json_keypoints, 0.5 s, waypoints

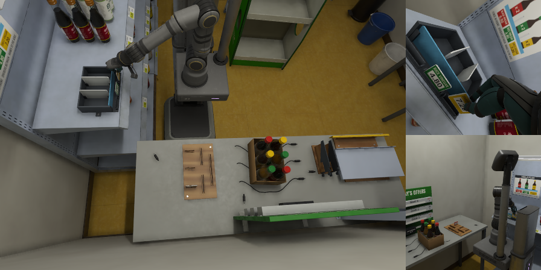R 115 -382 203, -28 -9 -96, -1 -100 9, 0, tips 13 32 104, 14 43 105, 5 37 59. Base. Camera 782 -100 1098, -34 11 -93, 7 99 9
{"arm": {"points": [148.0, -371.6, 317.7, 115.0, -371.9, 201.9, 114.8, -391.8, 203.7], "thumb": [12.8, 31.8, 104.4], "index": [14.0, 42.8, 105.4], "middle": [5.2, 36.8, 59.3]}, "base": [0.0, 0.0, 0.000]}

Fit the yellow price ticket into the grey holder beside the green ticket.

{"arm": {"points": [145.3, -376.3, 302.5, 112.8, -376.5, 186.5, 111.4, -396.3, 188.7], "thumb": [13.4, 35.4, 103.2], "index": [14.8, 39.1, 103.8], "middle": [5.2, 36.8, 60.0]}, "base": [0.1, -0.1, 0.000]}
